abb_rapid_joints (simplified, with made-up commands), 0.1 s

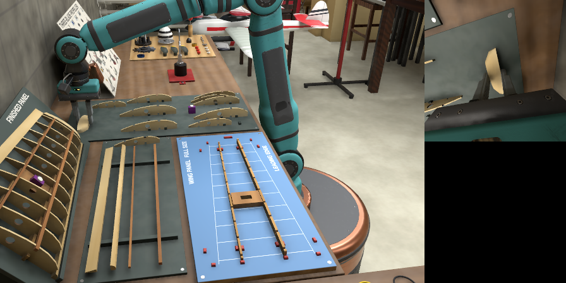R joints -3 7 101 0 72 97, 712 29 12, 0 0 -100, 100 -8 0, 25. Camera 536 1162 538, -16 -86 -49, -98 19 0
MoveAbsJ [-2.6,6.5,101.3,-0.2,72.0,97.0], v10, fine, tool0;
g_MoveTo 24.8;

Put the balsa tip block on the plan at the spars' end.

MoveAbsJ [-2.6,6.1,99.6,-0.2,74.2,97.0], v80, fine, tool0;
g_MoveTo 1.4;
